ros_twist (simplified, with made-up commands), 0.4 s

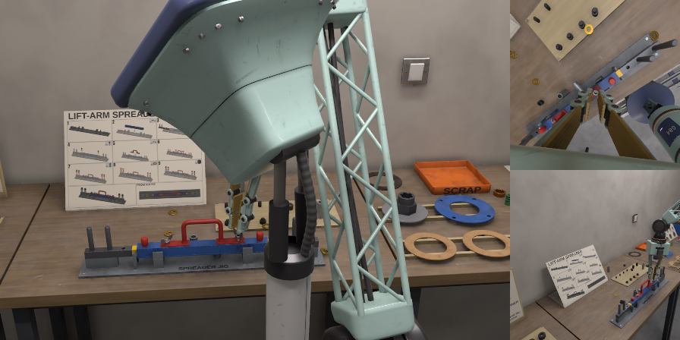R 645 -113 113, 5 10 -99, -95 -29 -8, 16. Base. Camera -490 549 869, 77 -48 -42, -53 -85 0

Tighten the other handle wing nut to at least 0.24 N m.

twist: {linear: {x: 0.000, y: -0.001, z: 0.000}, angular: {x: -0.07, y: -0.17, z: 1.55}}
gripper: {position: 0.016}
cmd_vel: {linear: {x: 0.000, y: 0.000}, angular: {z: 0.000}}
